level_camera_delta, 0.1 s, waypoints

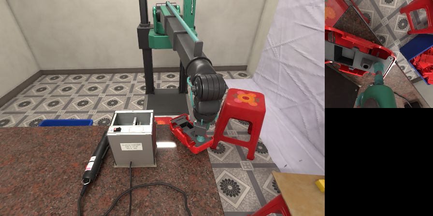R 115 415 383, 0 100 0, 91 0 -41, 40. Camera 465, -1 60 80, 100 3 0

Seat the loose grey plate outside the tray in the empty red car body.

R500480500500501500500
